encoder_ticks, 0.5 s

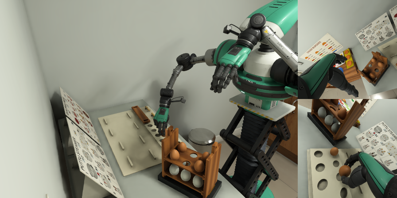R joints 42 72 -61 109 69 -39 0, 458 -256 94, 0 0 -100, 81 58 0, 32, tips 15 24 124, 24 71 125, 6 71 125, -10 41 57, -22 41 51. L joints 97 37 -51 107 69 -113 56, 456 124 512, 0 0 -100, -100 0 0, 96, tips 15 12 123, 21 -106 124, 4 -106 125, -13 -107 122, -28 -104 102. Torso joints 328. Base. Camera 1076 607 829, -47 -76 -44, -84 54 -4
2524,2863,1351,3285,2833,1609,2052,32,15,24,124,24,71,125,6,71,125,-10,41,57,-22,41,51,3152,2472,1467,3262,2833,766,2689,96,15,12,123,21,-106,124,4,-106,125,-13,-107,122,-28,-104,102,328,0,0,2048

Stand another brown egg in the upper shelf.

2617,2757,1383,3392,2783,1403,2178,17,16,39,120,23,63,123,6,62,122,-10,43,56,-21,41,51,3152,2473,1467,3262,2833,766,2689,96,15,12,123,21,-106,124,4,-106,125,-13,-107,122,-28,-104,102,328,0,0,2048
